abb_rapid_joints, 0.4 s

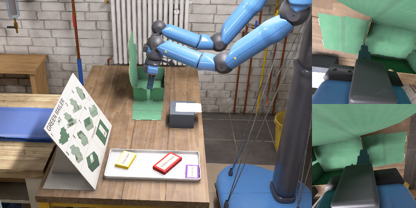R joints 3 28 82 0 -94 0, 654 -240 89, 29 -1 -96, -4 -100 0, 0. L joints -22 38 65 -3 -96 18, 638 -2 88, 15 -1 -99, -6 -100 0, 0. Torso joints 744. Base. Camera 640 1734 1008, -2 -86 -51, -100 2 0
T_ROB_R: MoveAbsJ [2.5,28.0,82.2,0.2,-93.7,-0.2], vmax, fine, tool0;
T_ROB_R: g_MoveTo 0.0;
T_ROB_L: MoveAbsJ [-22.2,38.4,65.4,-2.6,-96.0,18.3], vmax, fine, tool0;
T_ROB_L: g_MoveTo 0.0;
Set_torso [744.5];
Set_base [0.0,0.0,0.0];

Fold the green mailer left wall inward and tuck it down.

T_ROB_R: MoveAbsJ [2.5,29.1,83.0,0.1,-99.9,0.8], vmax, fine, tool0;
T_ROB_R: g_MoveTo 34.6;
T_ROB_L: MoveAbsJ [-21.8,40.9,59.6,-1.9,-94.8,18.2], vmax, fine, tool0;
T_ROB_L: g_MoveTo 0.3;
Set_base [0.1,0.0,0.0];
